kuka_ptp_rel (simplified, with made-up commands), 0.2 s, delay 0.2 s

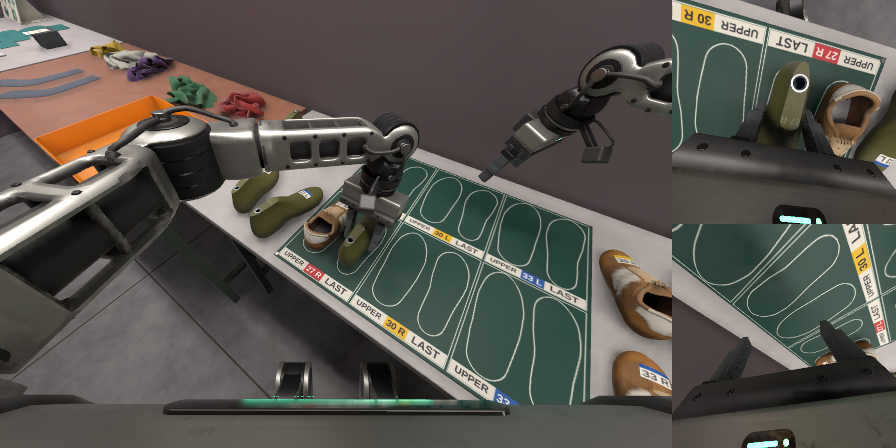R joints 98 63 -103 86 -84 71 -7, 518 -370 126, 21 11 -97, -48 88 -1, 96. L joints 79 -3 -92 73 -88 98 -138, 377 -51 55, -24 17 -96, 57 82 0, 49. Torso joints 362. Base. Head 0 53. Camera 115 0 447, 61 0 -80, 0 -100 0

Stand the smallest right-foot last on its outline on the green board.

R: PTP_REL {A1 -0.04, A2 -0.05, A3 -0.01, A4 -0.11, A5 0.04, A6 -0.02, A7 -0.07}
L: PTP_REL {A1 -0.72, A2 -0.24, A3 -0.60, A4 -0.81, A5 -0.50, A6 -0.69, A7 -0.52}
L: GRIP(39.1)
